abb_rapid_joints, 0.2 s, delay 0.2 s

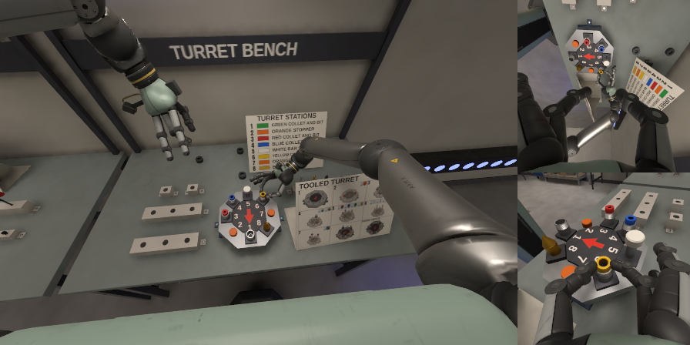R joints 76 20 -118 48 -42 74 104, 540 -68 120, -45 77 -44, 86 51 2, 17, tips 0 -18 144, 23 78 145, 0 16 146, -23 79 145. L joints 129 38 -114 95 -71 42 -30, 551 158 444, -2 -32 -95, 100 -2 -2, 36, tips 0 27 145, 23 -102 129, 0 -26 146, -23 -103 129. Torso joints 847. Base. Head -5 50. Camera 133 -6 749, 64 -6 -77, -9 -100 0
T_ROB_R: MoveAbsJ [76.2,20.3,-118.3,48.4,-42.2,73.8,104.0], vmax, fine, tool0;
T_ROB_R: g_MoveTo 16.6;
T_ROB_R: Set_thumb [0.0,-18.1,144.0];
T_ROB_R: Set_index [23.0,77.9,144.8];
T_ROB_R: Set_middle [0.0,16.2,146.1];
T_ROB_R: Set_ring [-23.0,79.4,144.8];
T_ROB_L: MoveAbsJ [129.2,37.8,-114.3,94.5,-71.1,41.6,-29.8], vmax, fine, tool0;
T_ROB_L: g_MoveTo 35.7;
T_ROB_L: Set_thumb [0.0,27.4,145.0];
T_ROB_L: Set_index [23.0,-102.4,129.2];
T_ROB_L: Set_middle [0.0,-26.0,146.1];
T_ROB_L: Set_ring [-23.0,-102.7,129.2];
Set_torso [847.4];
Set_base [0.0,0.0,0.0];
Set_head [-4.9,50.0];

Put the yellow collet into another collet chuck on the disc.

T_ROB_R: MoveAbsJ [75.9,20.9,-117.5,48.9,-42.4,73.0,104.2], vmax, fine, tool0;
T_ROB_R: g_MoveTo 19.6;
T_ROB_R: Set_thumb [0.0,-20.2,144.3];
T_ROB_R: Set_index [23.0,77.8,144.8];
T_ROB_R: Set_middle [0.0,17.0,145.6];
T_ROB_R: Set_ring [-23.0,79.1,145.0];
T_ROB_L: g_MoveTo 35.8;
T_ROB_L: Set_thumb [0.0,27.7,145.1];
T_ROB_L: Set_index [23.0,-102.3,129.1];
T_ROB_L: Set_middle [0.0,-25.8,146.0];
T_ROB_L: Set_ring [-23.0,-102.7,129.3];
Set_base [0.0,-0.2,0.0];
Set_head [-4.8,50.0];
